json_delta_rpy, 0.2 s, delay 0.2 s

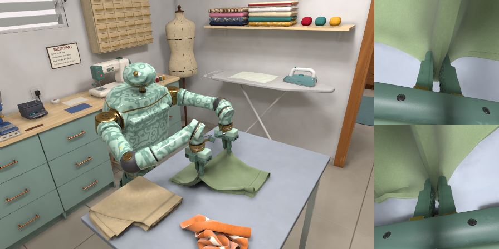R 586 -119 908, 8 1 -100, 100 -1 8, 7. L 590 110 906, 9 0 -100, -100 0 -9, 10. Base. Camera 1152 -867 1598, -58 69 -43, 78 62 -5

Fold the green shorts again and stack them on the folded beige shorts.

{"right": {"position": {"x": 4.1, "y": -0.3, "z": 20.3}, "rotation": {"roll": -0.3, "pitch": -3.9, "yaw": 0.0}, "grip": 0.06}, "left": {"position": {"x": 4.2, "y": 0.1, "z": 20.3}, "rotation": {"roll": 0.0, "pitch": -4.2, "yaw": 0.0}, "grip": 0.05}}
